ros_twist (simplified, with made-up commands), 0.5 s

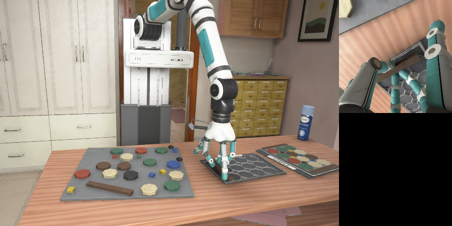R 598 220 38, 0 0 -100, -23 97 0, 16, tips 0 -16 147, 98 -32 141, 9 13 146, -9 13 146, -93 -30 143. Base. Camera 1347 -52 412, -96 13 -26, 13 99 4

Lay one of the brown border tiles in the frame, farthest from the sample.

twist: {linear: {x: 0.000, y: -0.001, z: -0.026}, angular: {x: 0.00, y: 0.01, z: 0.02}}
gripper: {position: 0.001}
thumb: {thumb_x: 0.000, thumb_y: -0.007, thumb_z: 0.003}
index: {index_x: -0.005, index_y: 0.003, index_z: 0.002}
middle: {middle_x: 0.003, middle_y: 0.007, middle_z: 0.002}
ring: {ring_x: -0.004, ring_y: 0.007, ring_z: 0.003}
little: {little_x: 0.000, little_y: 0.000, little_z: 0.000}
cmd_vel: {linear: {x: 0.000, y: 0.000}, angular: {z: 0.000}}
